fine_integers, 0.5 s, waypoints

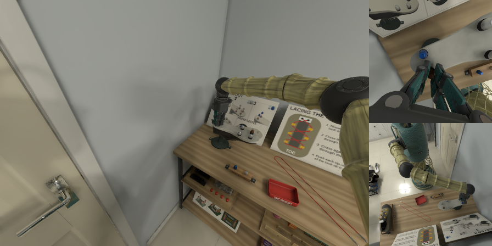R 900 82 177, 1 -1 -100, -82 -57 0, 13. Camera 133 30 672, 78 28 -56, 34 -94 0
90044,8193,17669,27820,-14458,207,1318

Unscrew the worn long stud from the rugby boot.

90106,8065,17638,31300,1372,68,40
